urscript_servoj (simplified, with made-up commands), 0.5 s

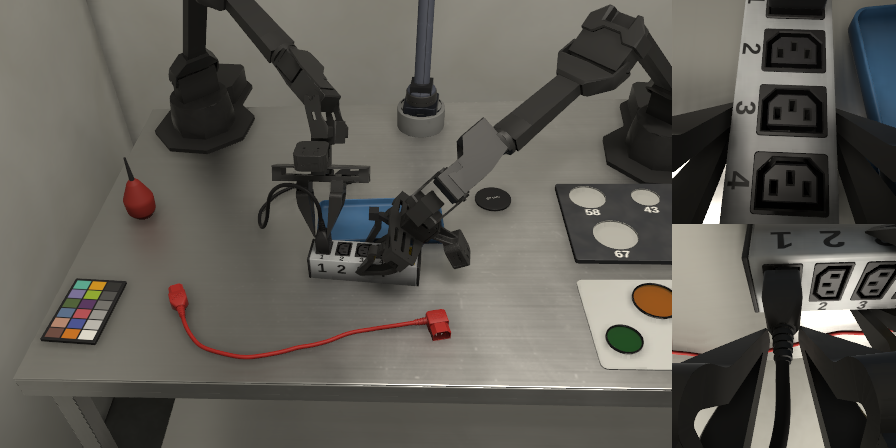R joints 51 24 89 -32 48 64, 456 -109 89, 54 5 -84, -8 100 0, 19. L joints 45 46 65 36 43 115, 451 -40 26, 6 -63 -78, -100 -3 -5, 50. Camera 1181 110 762, -73 -19 -66, -20 98 -6
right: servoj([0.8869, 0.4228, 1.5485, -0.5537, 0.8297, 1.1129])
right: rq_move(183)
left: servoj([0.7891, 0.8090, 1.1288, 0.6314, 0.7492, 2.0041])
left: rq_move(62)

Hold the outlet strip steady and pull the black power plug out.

right: servoj([0.8878, 0.4288, 1.5452, -0.5449, 0.8394, 1.1156])
right: rq_move(124)
left: rq_move(79)
